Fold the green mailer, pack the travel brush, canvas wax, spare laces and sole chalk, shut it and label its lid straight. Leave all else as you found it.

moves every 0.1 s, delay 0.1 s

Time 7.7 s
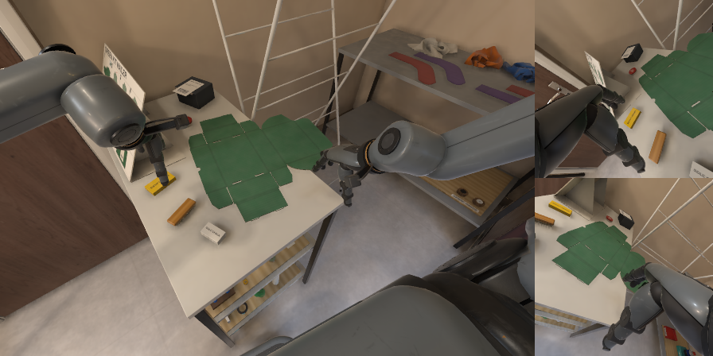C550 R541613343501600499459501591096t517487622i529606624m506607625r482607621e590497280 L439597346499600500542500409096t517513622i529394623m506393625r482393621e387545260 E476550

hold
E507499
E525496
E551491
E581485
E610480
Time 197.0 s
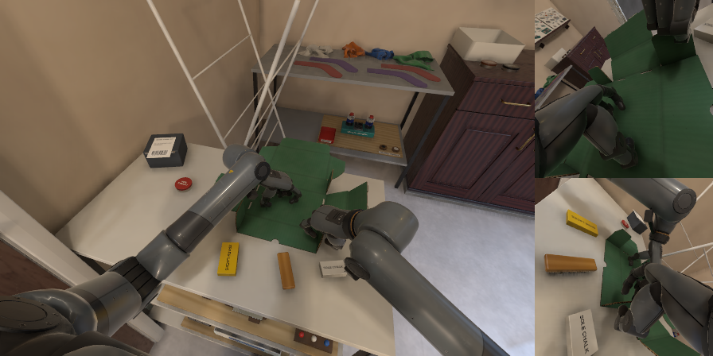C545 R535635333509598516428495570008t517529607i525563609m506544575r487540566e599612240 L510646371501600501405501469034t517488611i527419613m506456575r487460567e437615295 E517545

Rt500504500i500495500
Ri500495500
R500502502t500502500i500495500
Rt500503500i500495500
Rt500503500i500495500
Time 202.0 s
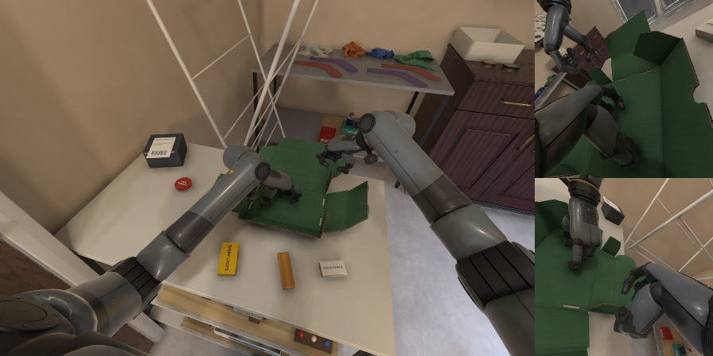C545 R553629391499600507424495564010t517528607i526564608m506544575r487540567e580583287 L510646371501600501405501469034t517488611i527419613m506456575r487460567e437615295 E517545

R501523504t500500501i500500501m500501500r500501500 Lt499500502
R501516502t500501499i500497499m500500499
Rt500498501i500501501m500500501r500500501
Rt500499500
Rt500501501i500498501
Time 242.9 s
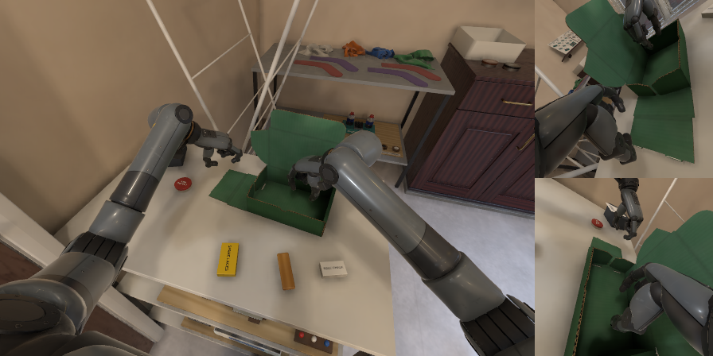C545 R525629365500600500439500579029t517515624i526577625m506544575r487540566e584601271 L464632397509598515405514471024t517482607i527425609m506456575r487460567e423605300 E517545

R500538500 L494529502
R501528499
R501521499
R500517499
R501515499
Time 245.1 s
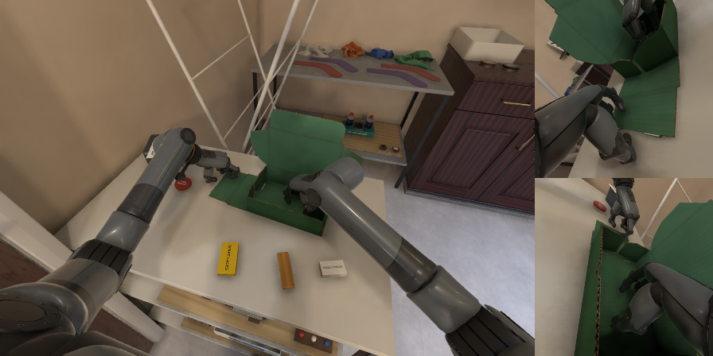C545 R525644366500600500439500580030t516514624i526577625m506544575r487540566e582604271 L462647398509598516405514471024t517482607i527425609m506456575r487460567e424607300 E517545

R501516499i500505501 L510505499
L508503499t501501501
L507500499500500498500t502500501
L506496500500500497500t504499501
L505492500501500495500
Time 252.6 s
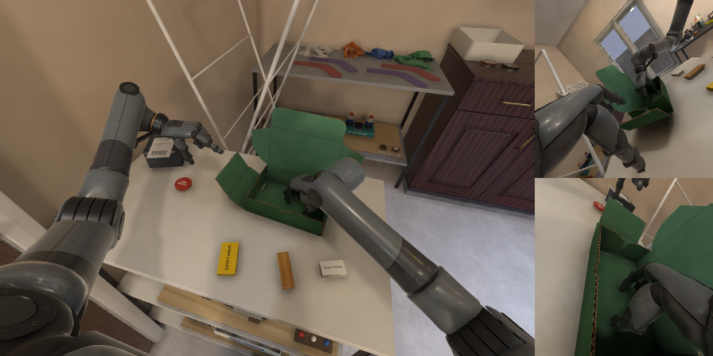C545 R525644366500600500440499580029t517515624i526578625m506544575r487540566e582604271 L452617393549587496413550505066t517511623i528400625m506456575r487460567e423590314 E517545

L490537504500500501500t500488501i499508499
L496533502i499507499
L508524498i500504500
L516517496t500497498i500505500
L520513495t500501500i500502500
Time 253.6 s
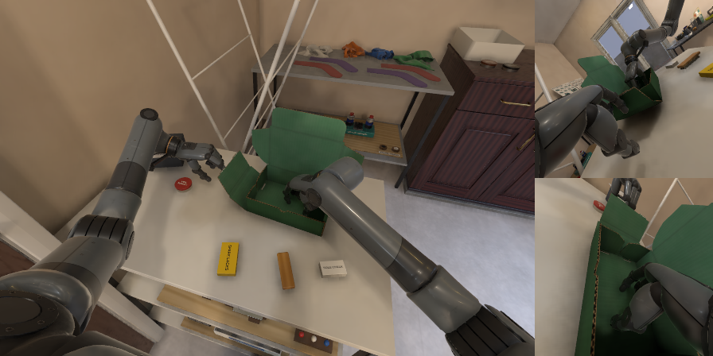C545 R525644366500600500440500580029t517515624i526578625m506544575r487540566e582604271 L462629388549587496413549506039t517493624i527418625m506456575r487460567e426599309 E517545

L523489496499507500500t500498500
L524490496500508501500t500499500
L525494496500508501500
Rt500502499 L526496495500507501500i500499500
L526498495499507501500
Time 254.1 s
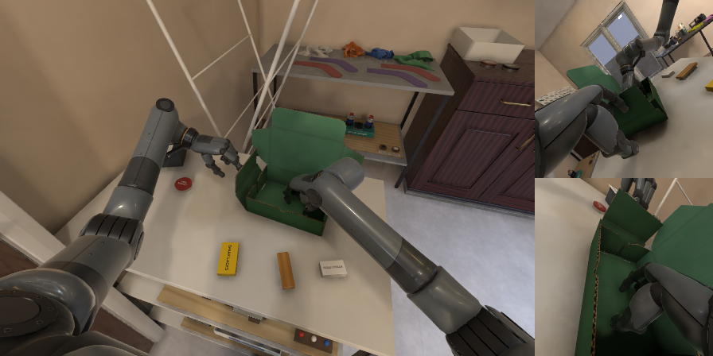C545 R525643366500600500440500580029t517515624i526577625m506544575r487540566e582604270 L475624384547588490414548518038t517491624i527417625m506456575r487460567e431599311 E517545

L528501494500507502500
L533504493501508504500i500498500
L532507492502507506500t500496500i500503500
L524511494502504507500t500493500i499507500m500500499r500500499
Rt500503501i500504500 L515513496502501506500t501484499i499516498m500500497r500500497
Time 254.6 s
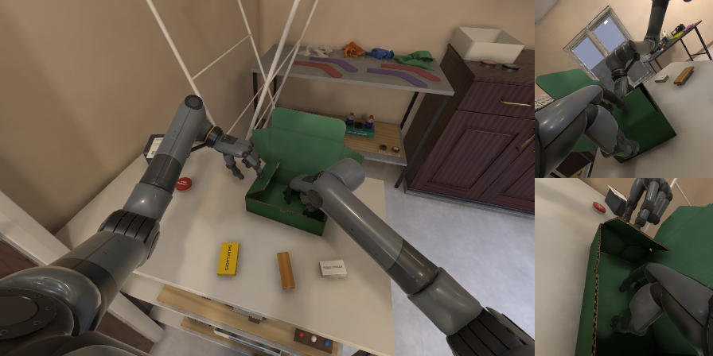C545 R525644366499600501440499580030t517514623i526577625m506544575r487540566e582605270 L490624379538591486414541530035t517489624i527420625m506456575r487460567e437600312 E517545

L508511499501500505500t502473495i498526494
L505510501501500505500t503467491i498531489m500500497r500500497
L505510501501499504500t499508501i501492502m500500502r500500502
Ri500503500 L506510500501500504500t499506502i501490504
Rt501503501 L506510500501500505500t500502501i501491504m500500501r500500501
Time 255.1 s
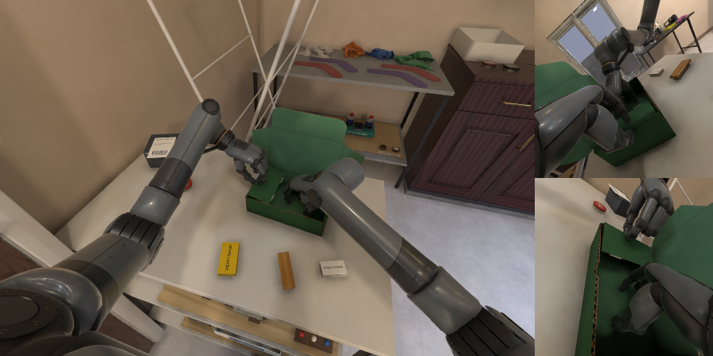C545 R525644366500600500440500580030t516514624i526577625m506544575r487540566e583604270 L494628378530595489410532531012t517475622i525437623m506456573r487460565e439602311 E517545

L502507503502500505500i500503499m500500497r500500497
L499506504502500505500t501492499i500507499
L499507504502500505500m500500497r500500497
L499506504501500505500r500499499
Ri500501501 L499506504501500505500i500506499
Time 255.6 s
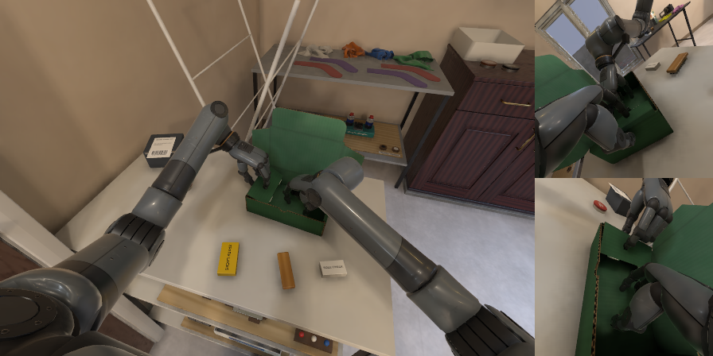C545 R525644366501600500440501580029t517516624i526579625m506544575r487540566e582604271 L494630378521597492408522532015t517476623i525432625m506456570r487460562e438601311 E517545

Rt501501500 L498506504501500505500t499496500i499506499m500500501r500500501
L498506504501500504500
R501516500 L497505504502500504500t500495499i500506499
L498504504502500505500
L498504504501499505500t501494499i500505499
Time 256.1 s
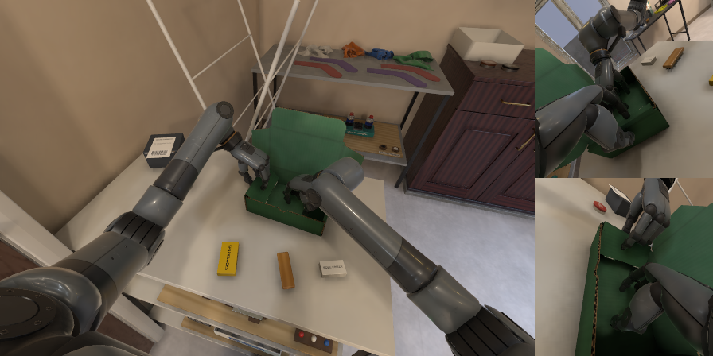C545 R525643366500600500440500580030t516515624i526577625m506544575r487540566e582604271 L492632379512599495406513533011t517474623i525436624m506456571r487460563e438601311 E517545

Ri500502500 L498504504501499504500
L497505504501500504500t500496500
Rt502502500 L497505504501500504500i500506499
L497506505501500504500t500499500
L497506505501500504500i500507498
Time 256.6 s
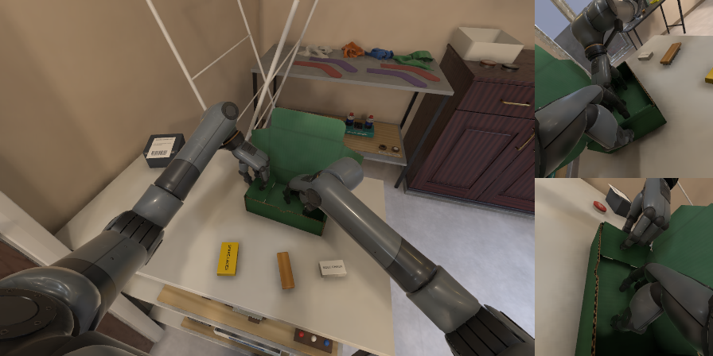C545 R524644366500600500439500580030t517515624i526578625m506544575r487540566e582604271 L491632379505600497406506533008t517470623i525435625m506456571r487460563e437600312 E517545

Rt502502500i500501500 Lt500499499i499506498
hold
hold
hold
hold
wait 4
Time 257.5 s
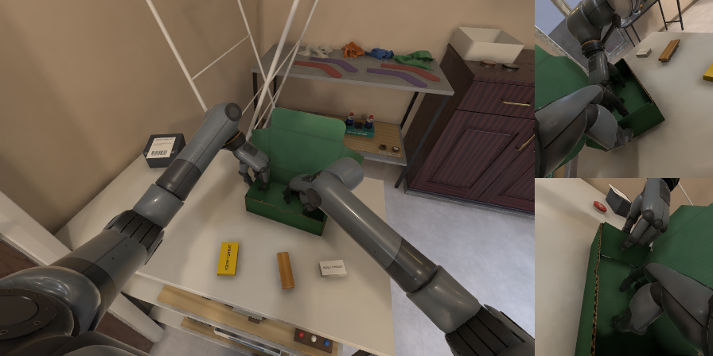C545 R524644366500600500439500580030t517515623i526578625m506544575r487540566e582604271 L491633379502600498406503533006t517469622i525435624m506456571r487460563e437600312 E517545

Ri500500501
hold
R502516499 L499503504
hold
hold
Rt502503500
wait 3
Ri500500499
Rt502503501
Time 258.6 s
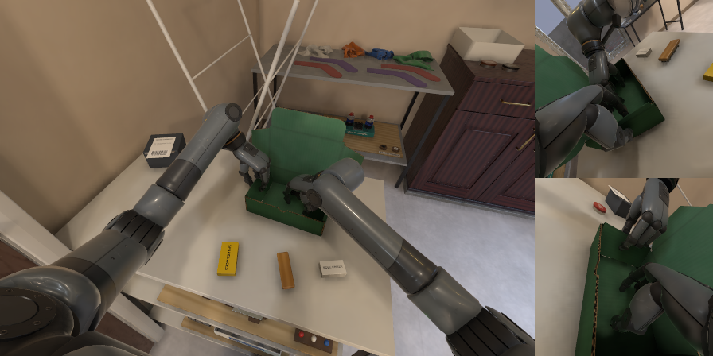C545 R525644366499600501439499580030t517515623i526578625m506544575r487540566e582604270 L491633379502600498406503533006t517469622i525436624m506456571r487460563e437600312 E517545

hold
hold
L499502503
hold
hold
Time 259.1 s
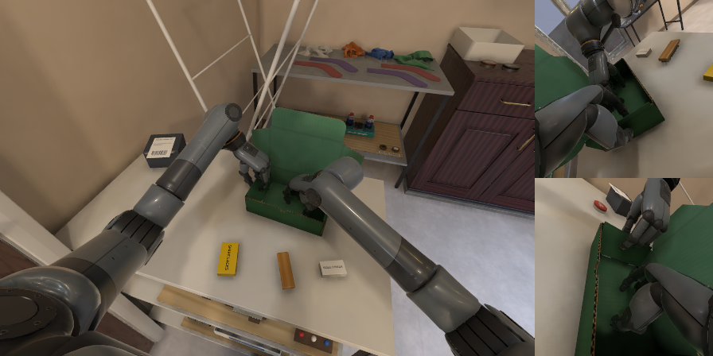C545 R525644366501600500439501580030t517515624i526578624m506544575r487540566e582604271 L491633379502600498406503533006t517469622i525436624m506456571r487460563e437600312 E517545

Ri500499501
hold
Ri500498501
hold
hold
hold
Rt502503500
Ri500499500
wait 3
Rt502503500
hold
Ri500499499
hold
Rt502503500
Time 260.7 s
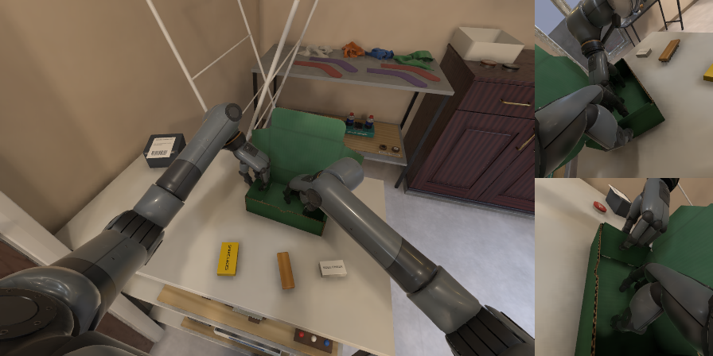C545 R525644366500600500439500580029t517515624i526578625m506544575r487540566e582604271 L491633379502600498406503533006t517469622i525436624m506456571r487460563e437600312 E517545

Ri500498500
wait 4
Ri500498501
hold
hold
hold
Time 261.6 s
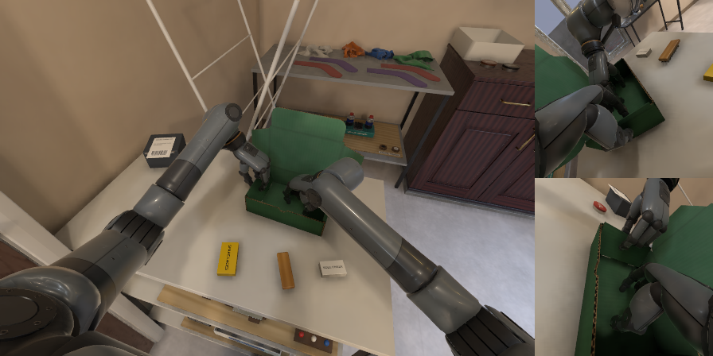C545 R525644366500600501439499580029t517515623i526577625m506544575r487540566e582604271 L491633379502600498406503533006t517469622i525436624m506456571r487460563e437600312 E517545

hold
hold
hold
hold
hold
Ri500499500
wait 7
Ri500499499
hold
hold
Rt502503501
hold
Ri500498501
hold
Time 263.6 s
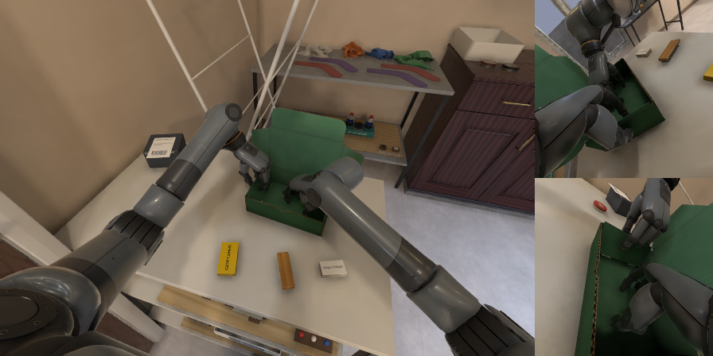C545 R525644366501600500439501580029t517516624i526578624m506544575r487540566e582604271 L491633379502600498406503533006t517469622i525436624m506456571r487460563e437600312 E517545

hold
Rt502503500
hold
hold
L498504504499500497500t500501501i500503500m500500501r500500501
L498507504498500494500t500503502i500498501m500500504r500500504
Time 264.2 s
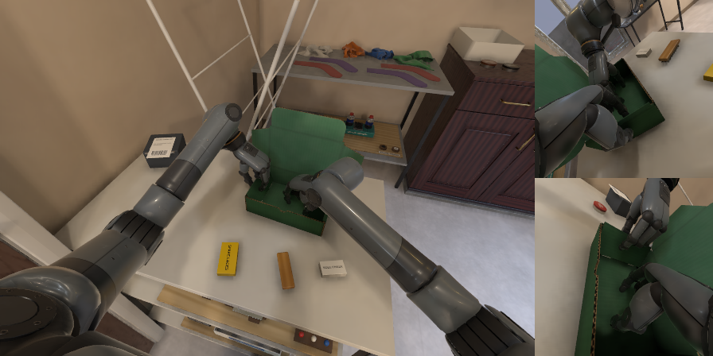C545 R525643366500600500439500580029t517515624i526577625m506544575r487540566e582604271 L491633379504600498406504533006t517469622i525436624m506456571r487460563e437600312 E517545

L499510503t500500502
Ri500499500 L499512503t500497501
Ri500499500 L499515503499500500500t500499499i500503499
Ri500499500 L499517503t500496498i499508498m500500503r500500499
Ri500499500 L498520503t501493498i499512497m500500501r500500497
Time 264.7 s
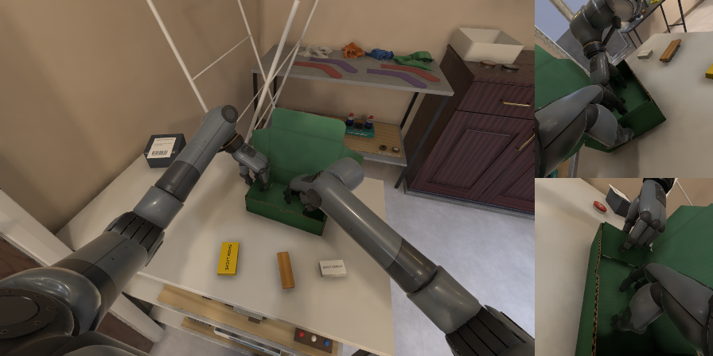C544 R525644367500600501440500580028t517516624i526578625m506544575r487540566e582604271 L492635380509600498406509533006t517469623i525435625m506456569r487460567e437601312 E517545

L497522503t501490498i499512497m500500499
Rt502501500 L495524503m500500499r500500497
Rt502500500 L495526504t501490497m500501499r500500497
R500516501i500497500 L493526504m500501500r500500497
R499516502t502498500 Lm500502500r500500497
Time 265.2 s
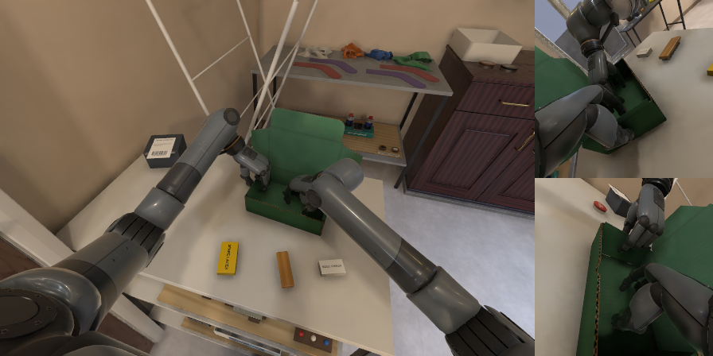C544 R525644367500600501440499580028t517518623i527580625m506544575r487540566e581605272 L492636381508600499406508534006t517470623i525441623m506453563r487459562e437601313 E517545

Ri500496500
Rt502497501 Lr500500497
Ri500496499 Lt501486496i499508497r500499497
Rt502497501i500496499 L492522504495499498500t503476492i499517493m500502502r500499498
Rt502496501i500496499 L492520504494499496500t504466486i498526486r500499499
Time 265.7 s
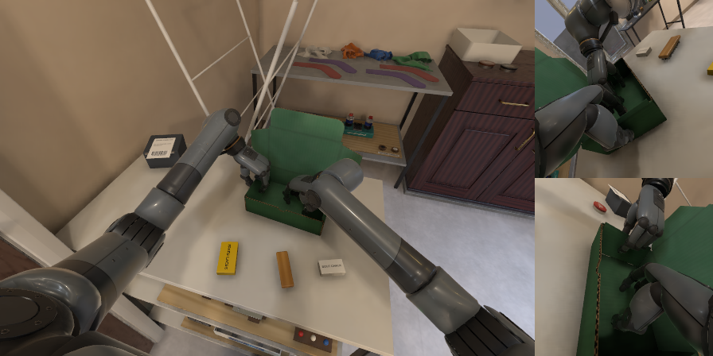C544 R524644367500600501439499580026t517518623i526576624m506544575r487540566e581605272 L492636380508600499406508534006t517471623i525442623m506453563r487459558e437601312 E517545

Ri500500501 L492519504r500499499
Rt502495501i500502501 Lm500502501
hold
Ri500504500 L493520504496499498500
Rt502495501i500505500 Lm500502500
hold
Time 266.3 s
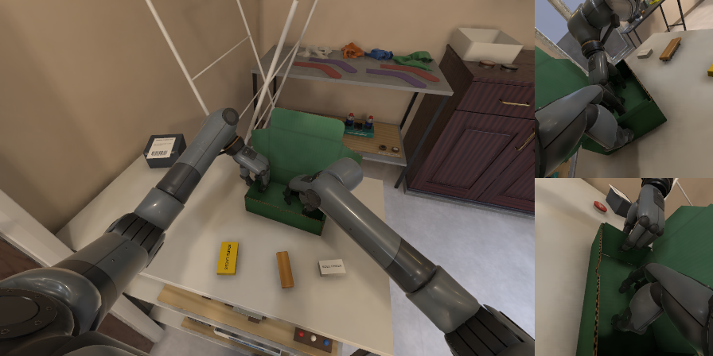C544 R524644367500600501439500580027t516517623i526575625m506544575r487540566e581604272 L492636380510599498406510534006t516471623i524443623m506453563r486458557e437602312 E517545

Rt503494501i501504500
Ri500503501
R501516501 L494519504t504471489i499521489m500502500
Rt503493501 L495512504t501487496i499509496m500501500
L495503503t500501500i500499500m500500501
L494497504495499494500i500499500
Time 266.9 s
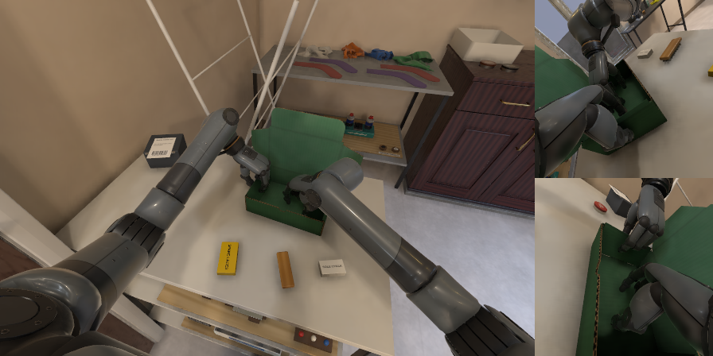C544 R524643367500600501439499579029t517516624i526577625m506544575r487540566e581604271 L492636380510600497406510533007t516471623i525442623m506452563r486458557e437601311 E517545

L492492505495499490500t500502500i500500499
L492494505495500489500t500503500i500501499
Ri501505500 L492500505496500490500t500506500i500499499m500501501r500501502
L495508504497500494500t501507500i501494500m500501504r500501505
Rt502496500i500505500 L497513503i501494500m500503508r500502506
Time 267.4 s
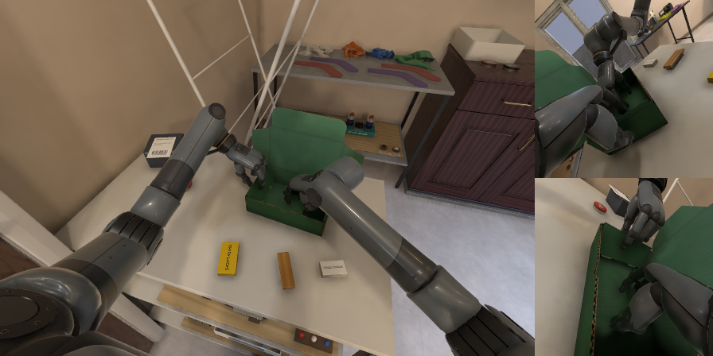C545 R524643366500600500439500579030t517514624i526576625m506544575r487540566e582604271 L491633380524597491409525532013t516474623i525434624m506453564r487458557e437601311 E517545

Rt502497500i500505500 L499513502i501494500m500502507r500501506
L500514502t500501501i500496501m500501505r500501505
L501517501m500500504
L502519501m500500505r500500502
Rt501500500i500499500 L502521501498500501500t500499500i500502500m500502509
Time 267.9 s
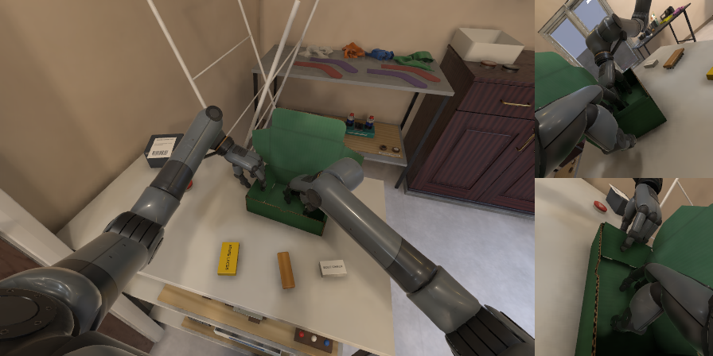C544 R525644367500600501439500580030t517515623i526579625m506544575r487540566e582604271 L490635381527596492409528532023t517479624i526424625m506455567r487460566e438601312 E517545

Rt501505500i500494500m500500498r500500499 L502523501i500503500m500502511r500500501
Rt501509499i499490499m500500497r500500497 L502524501i500503500m500502512
Li500504500m500500512
Rm500500497r500500497
Rt502505500i500497500m500500497r500500497 Li500504499m500498511
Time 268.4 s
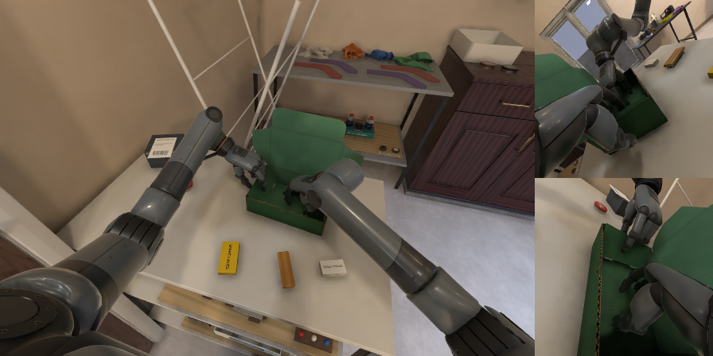C544 R525644367500600501440500580024t515518623i526572624m506544572r487540564e582605272 L491635381528596493410529532019t517479624i526427625m506458571r487460567e438601313 E517545

Rt502502501i500501501m500500497 Lm500497511
Rt502501501i500502501m500500497r500501498 L501521501i500501500m500497511
Rt502500501i500503501m500500499 L502512501498500508500m500496511
Ri500504500m500500501r500501501 L503501501501500514500t500498500m500498508
Rm500500502r500500502 L505499500502500516500t500495499i499504499m500499502
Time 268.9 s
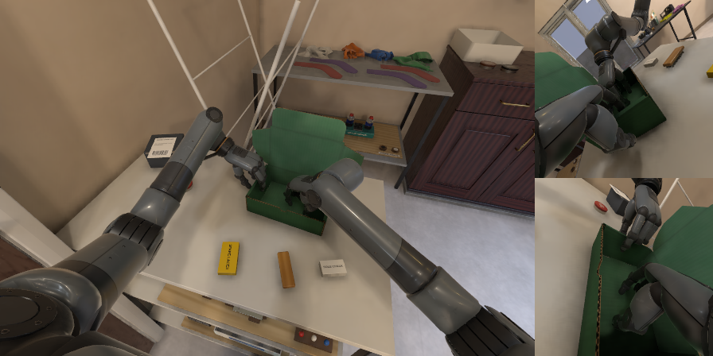C544 R525644366500600500439500580025t515516623i526570624m506544568r487541561e582604271 L490635381522597494408522532018t517478624i526429625m506457576r487460567e437601312 E517545

Rt502501500i501506501m500500503r500500503 L507501500503501516500t501488497i499511497m500500497r500500498
Rr500499502 L506503500504501516500t501483496i498517495r500500497
R502515500m500500502r500499502 L503504501505500516500t501488497i499513496m500500497r500500497
L502503502505500515500t499508502i500494502m500499501r500500502
Rm500500501r500500501 L502503501504500514500t499512503i501489503m500499502
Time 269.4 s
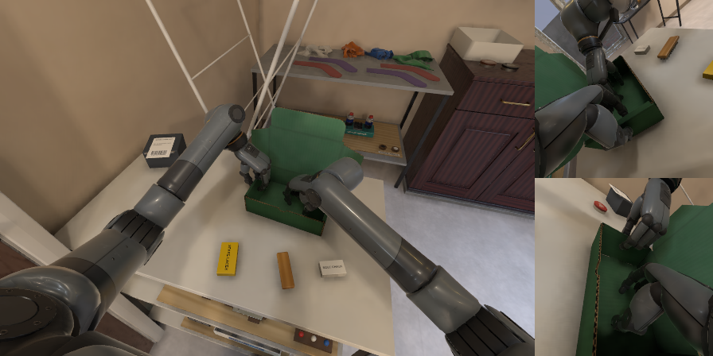C545 R524644366500600500439500579026t516516623i526572624m506544572r487540564e582604271 L491634379493600502406493532001t517466621i525440622m506457573r487460564e437600312 E517545

R501515500m500500501 L502503502503500509500t499514503i501488503m500499503
Rr500500501 Lt500505501i501493502
Rm500500501 Li500497501
Lt500493500i500500499
R502515500t501501501 L500502502t500492500i499504499
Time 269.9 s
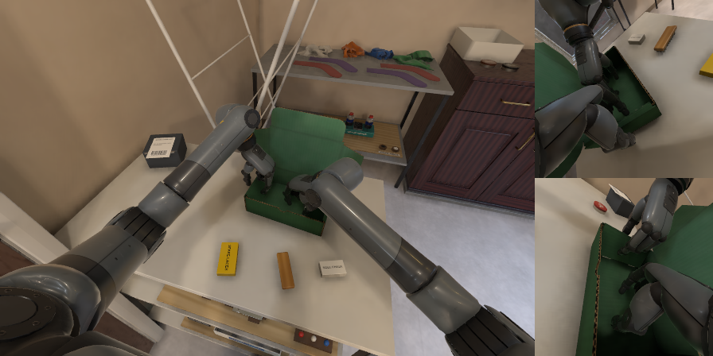C545 R524644366500600500439500580026t516515623i526572624m506544573r487540565e582604270 L491634379482598506407481532019t517477624i526426626m506456575r487460567e438599313 E517545

hold
Lt500494500i500502500m500500499
Lt500495499
Lt500495499
Lt500495499
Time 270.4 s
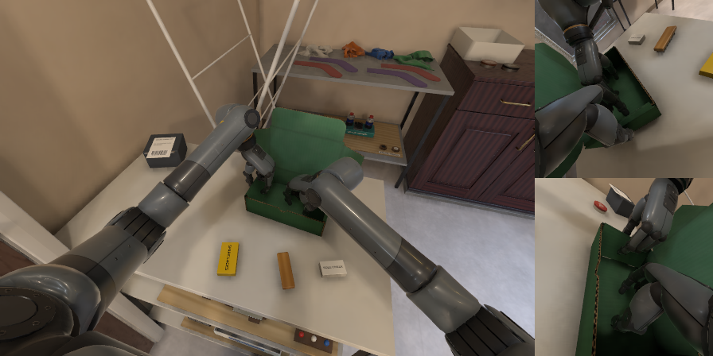C545 R524644366500600500439500580026t516515624i526572624m506544573r487540565e582604271 L491634379482598506407481532009t517467624i526427626m506456575r487460567e438599313 E517545

L501503502t500499500i499506499
Lt502487495i499519495m500501498r500500498
Lt503475489i497530489m500500497r500500497
Lt505468484i498531486
L500502503498500497500t505469484i499519491m500500497r500500497
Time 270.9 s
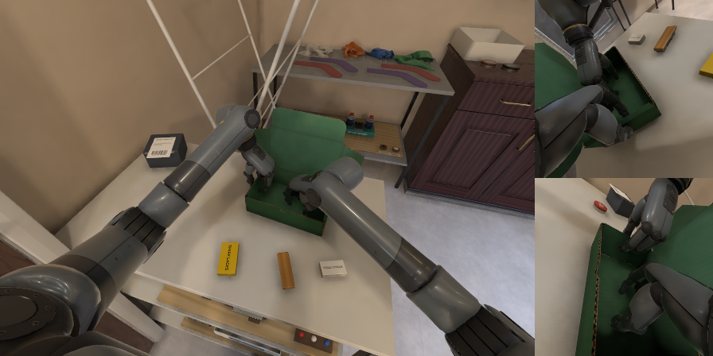C545 R525644366500600500439500580026t516515624i526571624m506544573r487540565e582604271 L491634379482598506407481532000t516463622i525443622m506455572r487460565e438599313 E517545

L500501503497500493500t505468484m500500497r500500497
L499501503496500491500i499518492m500500497r500500497
L500501503496500491500t505470485m500500497r500500497
L500501503496501491500i498521490m500500497r500500497
L500501502497501490500t505473486m500500497
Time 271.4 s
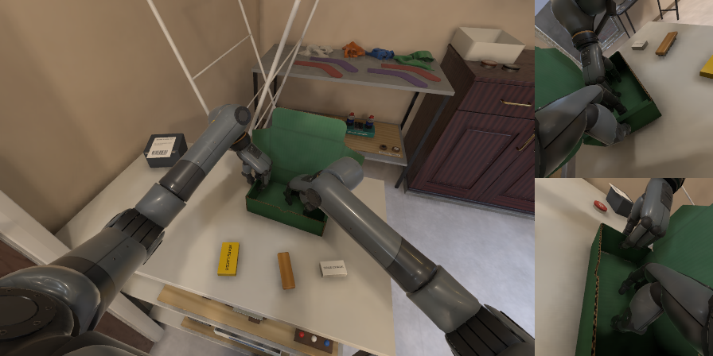C545 R525644366501600500440501580026t516515624i526571624m506544573r487540565e582604271 L491634380495600500405495532000t516459621i525441623m506455568r487460560e437600312 E517545

R502516499 L500501502497500490500m500500497r500499498
L500501503496500491500
L501501503497501494500
L502500502i498523489m500500499r500499499
hold
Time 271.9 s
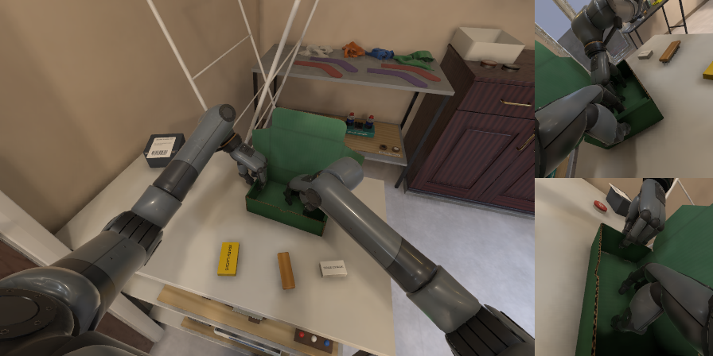C545 R525644366500600500439501580026t516515624i526571624m506544573r487540565e582604271 L490634380509599496406510532000t516458621i525440623m506455564r487459558e437601311 E517545

hold
L502503502499500499500t503478489i498520490r500499499
L501506502499500498500t503483492i499515493
L500508502499501497500t502486494i499512495
L500510503t502489496i500510496
R502516500 L501512503t501492497i499508497
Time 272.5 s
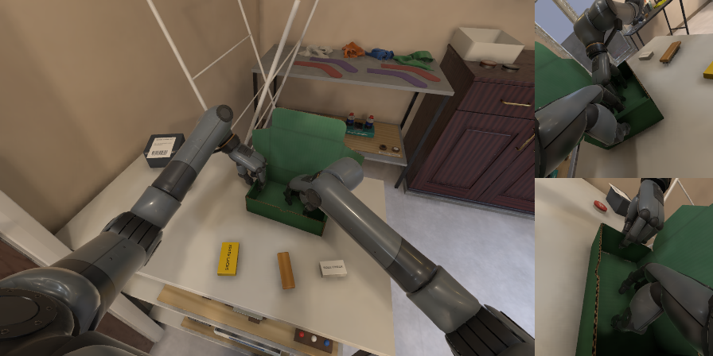C545 R525644366500600500440500580026t516516624i526572624m506544573r487540565e582604271 L490635380513599495406513532000t516458621i525439623m506455564r486457557e437601312 E517545

L501515502499500500500t501494498i500508498
L501518502i500507498
L501521502t502494498
L500523502t502494498
L500524502i500505498
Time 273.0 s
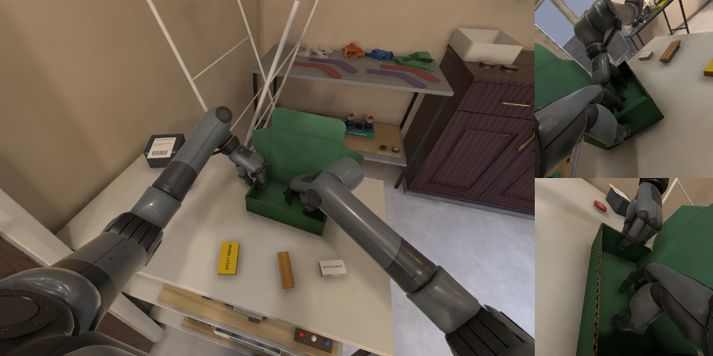C544 R525644367500600500440500580025t516517624i526573625m506544573r487540565e582604272 L490636381514599497407514533000t516460621i525439623m506454562r486457557e437601312 E517545

L499524502
L499524503i500504499
Lt502493498
L498523502
L499523502t501493498
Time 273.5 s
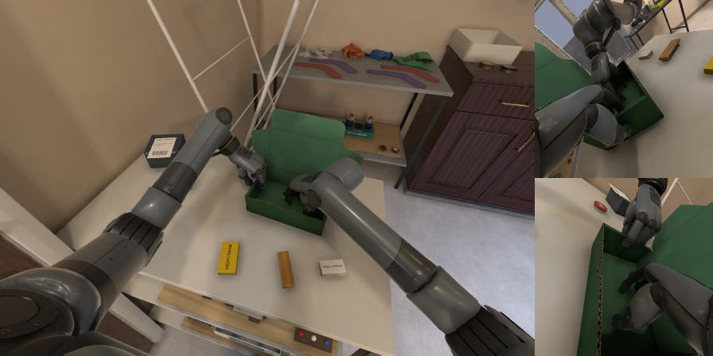C544 R525644367500600501440500580025t516517623i526574625m506544573r487540565e582604272 L490636381515599498407514533000t517461622i525440623m506454561r486457557e437601312 E517545

R501513502 L499521502t501495499i500503499
R501497502 L499513503t500498500i500501500m500500501
R501478502 L499504503t500501500i500499500
R501460503t500498500i500502500m500500502r500500501 L499501502i500498500
R502455500500501500500i500502500 L499500501t500502500i500498500
R509458492501504500500t500493500i501507500m500500501r500500501 L499498500t500502500i500498500
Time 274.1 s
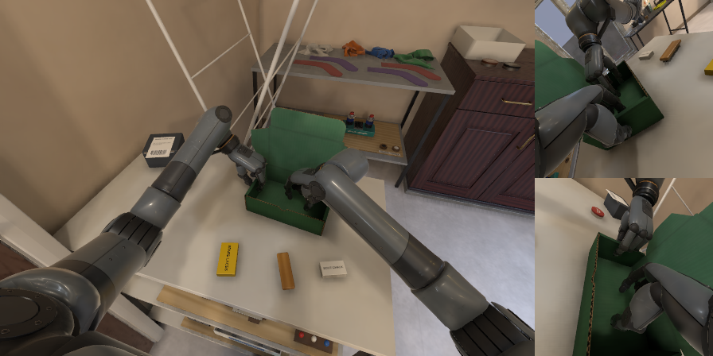C545 R525632365500600500440500580028t517516624i526577625m506544574r487540566e584601271 L490636379513599495406514533001t516463622i525438623m506454562r486457557e437601310 E517545

R518465485502507501500t500488500i501512500 L499492500t500504500i500498500m500501501r500500501
R529478478502511501500t500483500i501516500 L500476500t500512501i501491501m500501504r500501504
R536489473502514501500t500482500i501517500 L500461498500499501500t500507501i500495501m500502506r500501505
R540496469502515501500t500482498i501514500 L499460491500494502500t501511501i501491501m500502507r500501505
R540498469502515501500i501511498 L496467484501488504500t500513501i501488501m500501507r500501505e481505489
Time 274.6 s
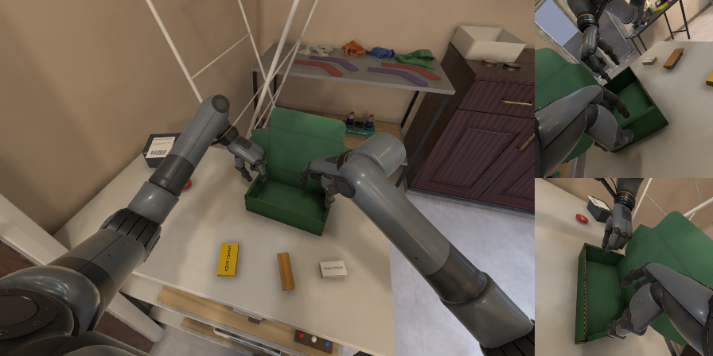C545 R538618355499600504456496590059t516496624i528597625m506544575r487540566e595605258 L490624379512599495406513531012t516472623i526431624m506456567r487458561e434599310 E517545

R539498469502515501500 L494477479501485506500t500518501i501483501m500500506r500501504e473506484
R538498470502515501500 L494486479501484506500t500520500i502481500r500501504e475507483
R538499470502515501500 L497494487500490503500t500520500i502481500m500500502
R537499472502514501500 Lt501517500i502483499m500500501
R524500483501509500500 L501501500t500517498i501487499m500500501
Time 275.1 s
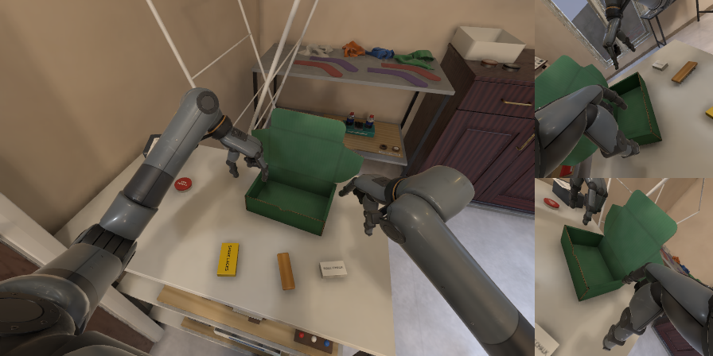C545 R557617340498600509480491598069t517487622i529601625m506544575r487540566e602609240 L488614371505600499401505509046t517496624i528408625m506456574r487460566e426602305 E517545

R508501494
hold
Lt500503499
L499500500
L501500500
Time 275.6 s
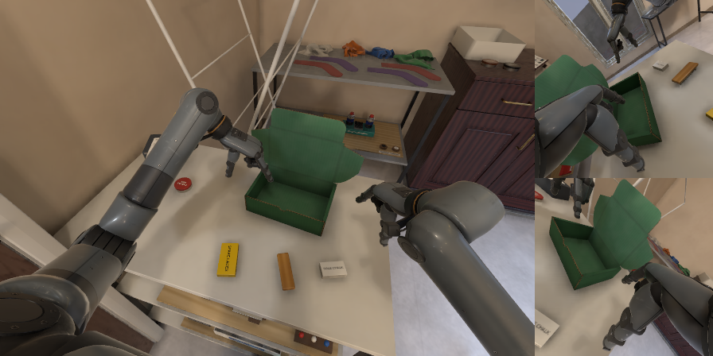C545 R563617335499599510488490599069t517487622i529601625m506544575r487540566e603609233 L488615370505600498401505509070t517513622i529395624m506456575r487460567e426602304 E517545

R500500499
R500499498
hold
hold
hold
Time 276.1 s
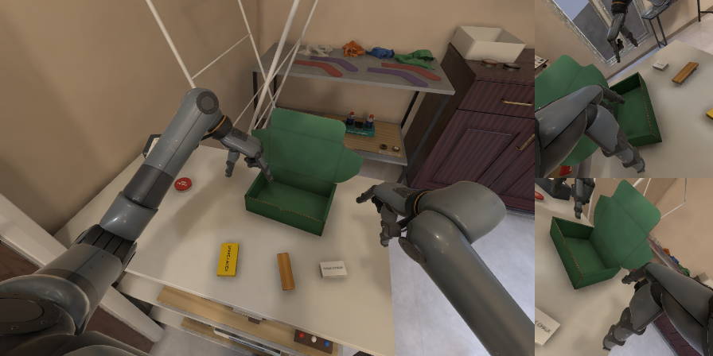C545 R563616335499599510487490599069t517487622i529601625m506544575r487540566e603609233 L488615371505600498401505509070t517513622i529395624m506456575r487460567e425602305 E517545

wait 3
Lm500500505
Li500499500m500493525
Lm500468544
Lm500443542
Lm500444524
